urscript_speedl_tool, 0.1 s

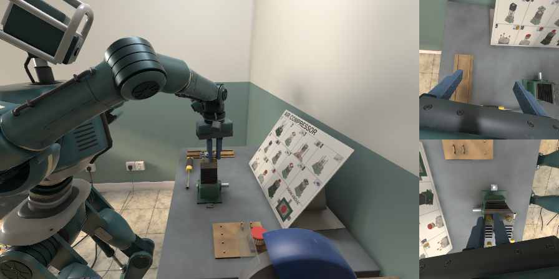R 12 321 636, 0 100 0, -97 0 -26, 17. L 11 284 909, 50 87 -6, -13 0 -99, 98. Base. Camera 497, 0 38 93, 100 1 0

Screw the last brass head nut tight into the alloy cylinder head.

speedl(in_tool([0.003, 0.001, 0.000, -0.01, 0.01, -2.17]), a=5) # right
rq_move(215) # right
speedl(in_tool([0.000, 0.000, 0.000, 0.00, 0.00, 0.00]), a=5) # left
rq_move(27) # left
set_base([0.000, 0.000, 0.00])
